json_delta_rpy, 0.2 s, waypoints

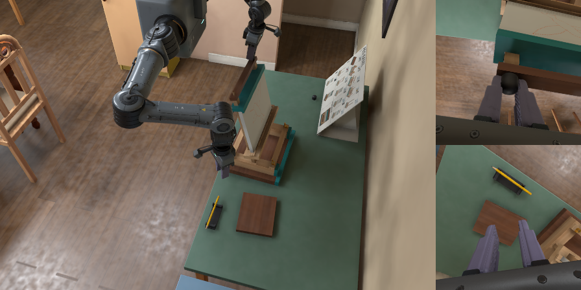R 329 -501 319, 0 0 -100, -67 74 0, 30. L 314 17 469, -13 1 -99, -8 -100 0, 22. Base. Camera 574 -1334 1464, -20 63 -75, 96 27 -2

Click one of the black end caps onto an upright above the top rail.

{"right": {"position": {"x": 0.3, "y": 0.0, "z": 0.0}}, "left": {"position": {"x": -0.1, "y": 0.0, "z": 0.0}, "rotation": {"roll": 0.2, "pitch": -0.2, "yaw": 0.2}, "grip": 0.40}, "base": {"forward": -0.2, "left": 0.0, "turn_left": 0.0}}
